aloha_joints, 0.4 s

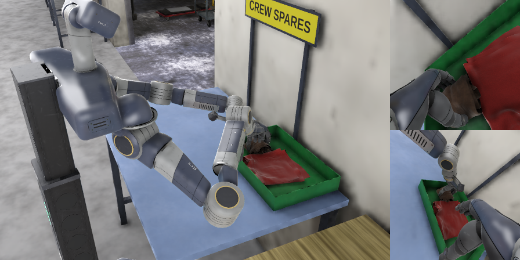R joints 62 69 -77 109 66 -67 10, 500 -185 982, 8 5 -100, 85 52 9, 96, tips 15 -12 123, 21 106 124, 4 106 125, -13 107 122, -28 101 104. L joints -5 70 -77 32 46 -48 38, 700 -22 832, 0 0 -100, -99 16 0, 73, tips 15 -3 124, 21 -91 125, 4 -91 125, -12 -91 122, -27 -91 109. Torso joints 571. Base. Camera -226 -1043 1724, 44 74 -51, 85 -53 -2
[-0.085, 1.224, -1.345, 0.567, 0.811, -0.842, 0.659, 0.76, 0.015, -0.003, 0.124, 0.021, -0.091, 0.125, 0.004, -0.091, 0.125, -0.012, -0.091, 0.122, -0.027, -0.091, 0.109, 1.088, 1.206, -1.344, 1.899, 1.149, -1.164, 0.183, 1.00, 0.015, -0.012, 0.123, 0.021, 0.106, 0.124, 0.004, 0.106, 0.125, -0.013, 0.107, 0.122, -0.028, 0.101, 0.104, 0.571, 0.000, 0.000, 0.000]

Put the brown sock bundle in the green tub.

[-0.070, 1.237, -1.340, 0.599, 0.809, -0.870, 0.662, 0.85, 0.015, 0.005, 0.124, 0.021, -0.099, 0.125, 0.004, -0.099, 0.125, -0.012, -0.099, 0.122, -0.027, -0.099, 0.106, 1.088, 1.206, -1.344, 1.900, 1.149, -1.164, 0.183, 1.00, 0.015, -0.012, 0.124, 0.021, 0.106, 0.124, 0.004, 0.106, 0.126, -0.013, 0.107, 0.122, -0.028, 0.104, 0.103, 0.571, 0.000, 0.000, 0.000]
